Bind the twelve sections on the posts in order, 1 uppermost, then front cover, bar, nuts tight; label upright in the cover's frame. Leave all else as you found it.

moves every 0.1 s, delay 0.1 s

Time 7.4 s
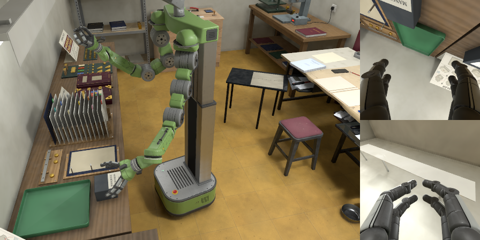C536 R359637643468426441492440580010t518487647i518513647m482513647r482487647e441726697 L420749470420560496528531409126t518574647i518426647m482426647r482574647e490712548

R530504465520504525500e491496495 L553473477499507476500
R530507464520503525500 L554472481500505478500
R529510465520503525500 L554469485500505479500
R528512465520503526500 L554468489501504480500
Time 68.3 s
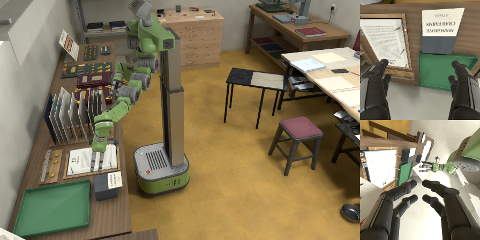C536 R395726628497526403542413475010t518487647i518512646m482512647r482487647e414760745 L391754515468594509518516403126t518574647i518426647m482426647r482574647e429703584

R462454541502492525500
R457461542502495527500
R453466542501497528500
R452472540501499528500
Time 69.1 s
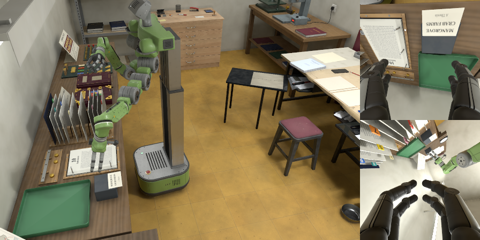C536 R358697663490528404594472482010t518487647i518512646m482513647r482487647e395746745 L391754514468594509518516403126t518574647i518426647m482426647r482574647e429703584

R472523545512489520500
R483540543516486515500
R495553538519485509500
R503559533521484505500
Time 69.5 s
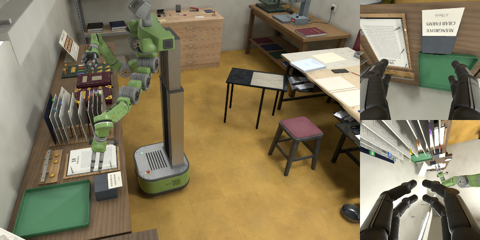C536 R349706678495540409600497493010t518487647i518512646m482513647r482487647e392745750 L391754515468594509518516403126t518574647i518426647m482426647r482574647e429703584

R507563528521485502500
R507564525519486501500
R506562518514489501500
R504556511509493501500
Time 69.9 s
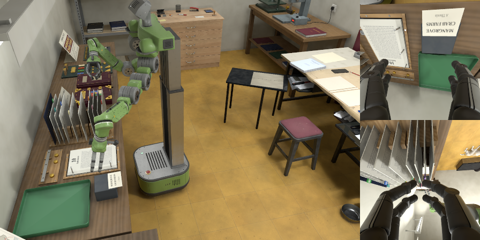C536 R352736692512566426599501517010t518487647i518512646m482513647r482487647e400747754 L391754515468594509518516403126t518574647i518426647m482426647r482574647e429703584

R503545505506497500500
R502533502503499500500r500500499e509513501
R501517500e506506501
hold
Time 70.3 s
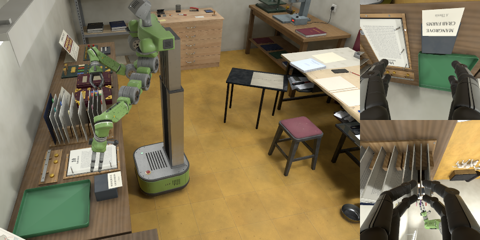C536 R352752693515570431598500521010t518487647i518512646m482513647r482487647e404752755 L391754515468594509518516403126t518574647i518426647m482426647r482574647e429703584

R501500501
hold
R501500501
R502500495
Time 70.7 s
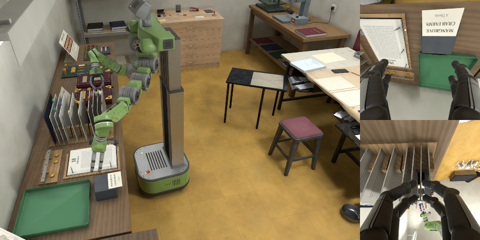C536 R353754693515571431598500521010t518487647i518512646m482513647r482487646e405752755 L391754515468594509518516403126t518574647i518426647m482426647r482574647e429703584

R505500488
R506500486
R505499488
R503500493500500500500
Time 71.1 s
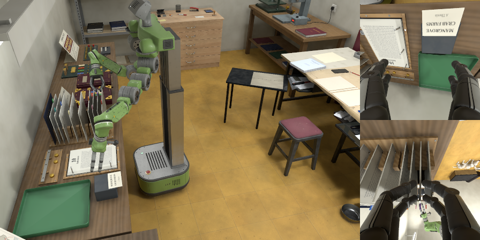C536 R354754687515571431598500521010t518487647i518512646m482513646r482488646e404754754 L391754515468594509518516403126t518574647i518426647m482426647r482574647e429703584

hold
Rr500499501
hold
Rr500498501
hold
Rr500498501
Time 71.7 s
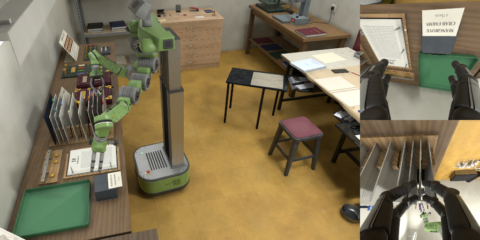C536 R354754687515571431598500521010t518487647i518512646m482512646r482488646e404754753 L391754515468594509518516403126t518574647i518426647m482426647r482574647e429703584

Rt500505500i500496500m500495500r500504500
Rr500505500
Rt500506500i500496500m500495500r500506500
Rt500506500i500496500m500495500r500505500
Ri500496501m500499500r500500499
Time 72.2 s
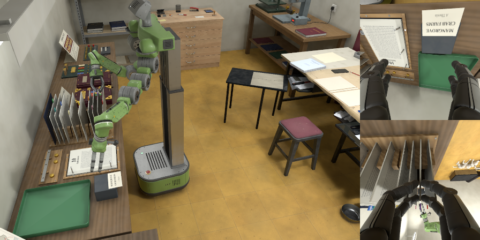C536 R354754686515571431598500521000t518492647i518509646m482509647r482491647e404754753 L391754515468594509518516403126t518574647i518426647m482426647r482574647e429703584

Rt500501500i500499500m500498499r500503499
R500499505t500508495i500489494m500487493r500514493
R498499512t500503498i500495497m500493497r500508497
R497499518t500506497i500492496m500489496r500511496
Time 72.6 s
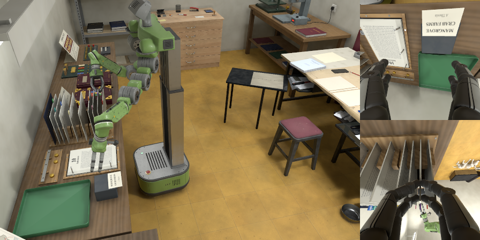C536 R354754687515571431598500521000t518495647i518507647m482508647r482492647e404754754 L391754514468594509518516403126t518574647i518426647m482426647r482574647e429703584

R497499521t500502499i500497499m500494498r500506498
R497499520
R497499517
R498499511i500497498
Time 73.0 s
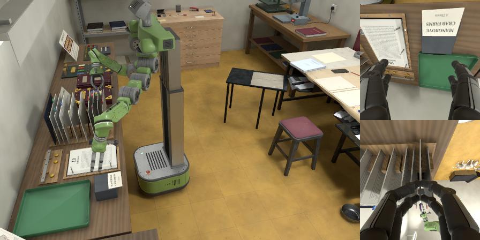C536 R353754694515571431598500521000t518494646i518507646m482508647r482492647e406752756 L391754515468594509518516403126t518574647i518426647m482426647r482574647e429703584

R499499506
hold
hold
hold
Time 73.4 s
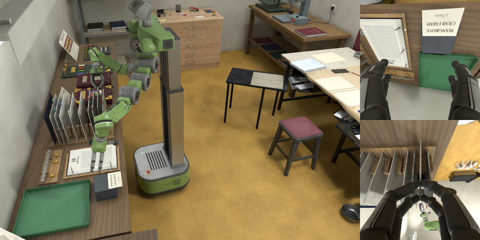C536 R352754697515571431598500521000t518495646i518508646m482508647r482492647e406751756 L391754515468594509518516403126t518574647i518426647m482426647r482574647e429703584

hold
hold
R502500501
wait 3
Rt500501499i500497499m500495498r500506498
Rt500497500i500501500m500499499r500501499
Rt500493500i500505500m500504499r500496499
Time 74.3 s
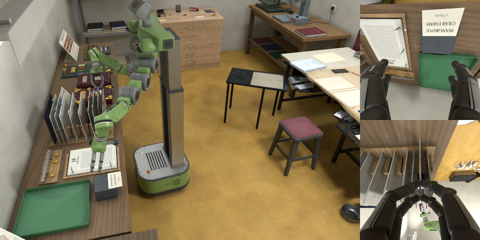C536 R352754697515571431598500521000t518494646i518508646m482508647r482492647e406751756 L391754515468594509518516403126t518574647i518426647m482426647r482574647e429703584

Rt500493500i500506500m500505499r500494499
Ri500505501m500506500r500494500
Ri500503501m500504500r500497500
R502500497m500501500
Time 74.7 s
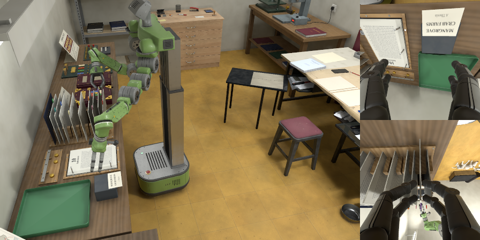C536 R352754697515571431598500521010t518487646i518513646m482514646r482486646e406751756 L391754515468594509518516403126t518574647i518426647m482426647r482574647e429703584

R504502488
R505503482
R505504482
R504503488
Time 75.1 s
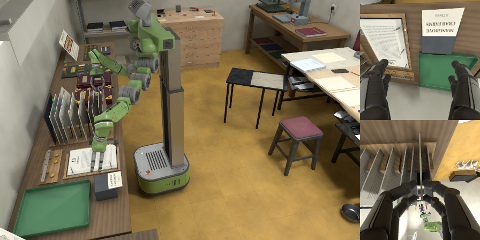C536 R354755691515571431598500521011t518487646i518514647m482514646r482486646e405753755 L391754515468594509518516403126t518574647i518426647m482426647r482574647e429703584

hold
R501499500
hold
hold
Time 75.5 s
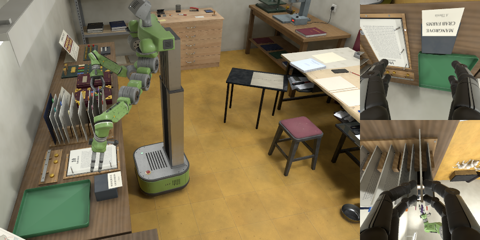C536 R354756689515571431598500521011t518487646i518514647m482514646r482486646e405754754 L391754515468594509518516403126t518574647i518426647m482426647r482574647e429703584

hold
hold
Rt500503500i500496500m500497500r500503500
Rt500504500i500495500m500496500r500504500
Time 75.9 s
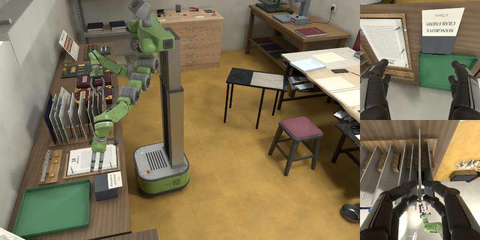C536 R354756689515571431598500521011t518487646i518514647m482514646r482486646e405754754 L391754515468594509518516403126t518574647i518426647m482426647r482574647e429703584

Rt500504500i500495500m500496500r500504500
Rt500504500i500495500m500495500r500505500
Rt500504500i500495500m500496500r500505500
Rt500499500i500499499m500495500r500505500
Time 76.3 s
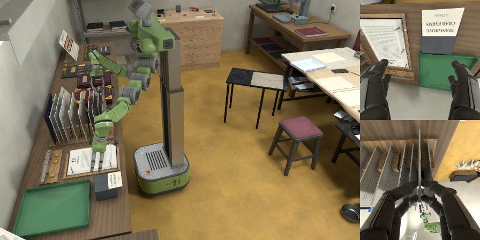C536 R354756689515571431598500521002t518491647i518509647m482509647r482491647e405754754 L391754515468594509518516403126t518574647i518426647m482426647r482574647e429703584

Rt500507497i500487494m500489495r500511495
R501500502t500519489i500471482m500473483r500527483
Rt500529481i500460470m500461470r500539470
Rt500529481i500459469m500460469r500540469
Rm500461470r500539470
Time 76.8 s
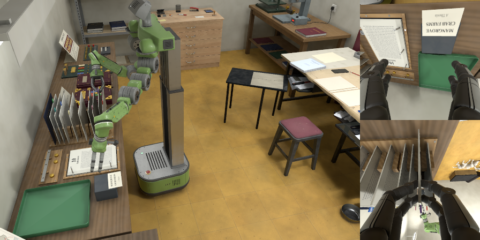C536 R354756689515571431598500521000t518493645i518507646m482507646r482493646e405754754 L391754515468594509518516403126t518574647i518426647m482426647r482574647e429703584

hold
R501496500499499500500
R502486495495499499500i500460470
R503474491490500498500
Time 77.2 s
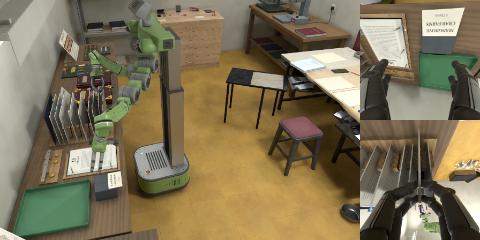C536 R355754688516569430598500522000t519494645i518507646m482507646r482493646e404754754 L391754515468594509518516403126t518574647i518426647m482426647r482574647e429703584

R504463486485500497500
R505457483483500496500
R505452482481500496500
R505450481480500496500
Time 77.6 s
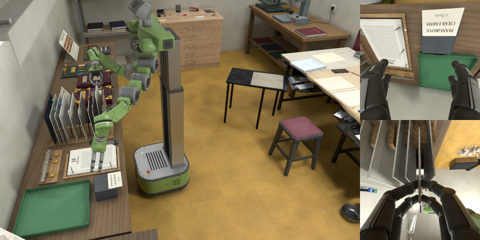C536 R356737680519552417598500522000t519494645i518507646m482507646r482493646e401753753 L391754515468594509518516403126t518574647i518426647m482426647r482574647e429703584

R506450480479500496500
R506450480479500495500
R506450480479500495500
R506450480479501496500
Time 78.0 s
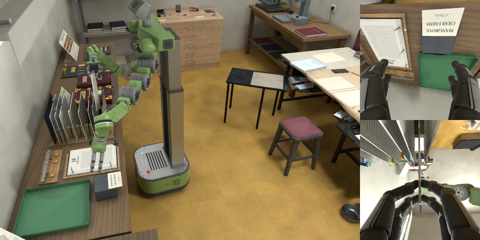C536 R358715670521526406598500522000t519494645i518507646m482507646r482494646e396753750 L391754514468594509518516403126t518574647i518426647m482426647r482574647e429703584

R506452480479501496500
R506451480479500495500
R506451480479500495500
R506451479480501495500
